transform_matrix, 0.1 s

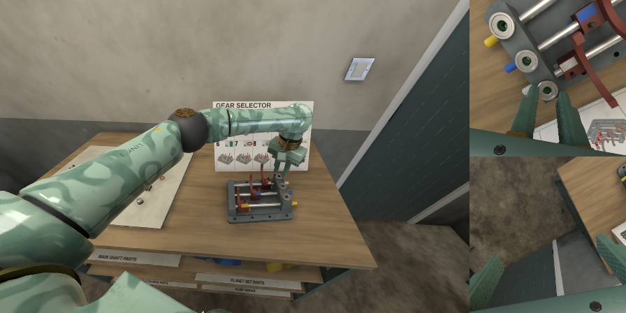R 517 -368 480, 0 0 -100, 0 100 0, 110. L 561 17 108, -1 1 -100, 35 94 0, 22. Base. Camera 137 30 525, 70 27 -66, 36 -93 0
right matrix: -1.000 0.000 -0.004 0.517 0.000 1.000 0.001 -0.368 0.004 0.001 -1.000 0.480; gripper: 0.110
left matrix: -0.938 0.346 -0.007 0.561 0.346 0.938 0.006 0.017 0.009 0.003 -1.000 0.108; gripper: 0.022
base: 0.000 0.000 0.000

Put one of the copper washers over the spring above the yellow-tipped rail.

right matrix: -1.000 0.000 -0.003 0.516 0.000 1.000 0.001 -0.368 0.003 0.001 -1.000 0.481
left matrix: -0.924 0.383 -0.008 0.552 0.383 0.924 0.008 0.046 0.010 0.004 -1.000 0.124; gripper: 0.030
